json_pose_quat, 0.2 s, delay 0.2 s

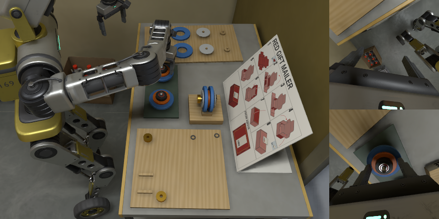R 471 25 59, 0 0 -100, 81 -59 0, 75. L 321 263 141, 0 0 -100, -84 -54 0, 110. Base. Camera 234 -788 909, 17 57 -80, 96 -29 0
{"right": {"position": [0.471, 0.025, 0.059], "rotation": [0.000, -0.891, -0.454, 0.001], "gripper": 0.075}, "left": {"position": [0.321, 0.263, 0.141], "rotation": [0.001, -0.878, 0.479, -0.001], "gripper": 0.110}, "base": [0.000, 0.000, 0.000]}

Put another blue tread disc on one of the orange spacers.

{"right": {"position": [0.472, 0.025, 0.064], "gripper": 0.081}}
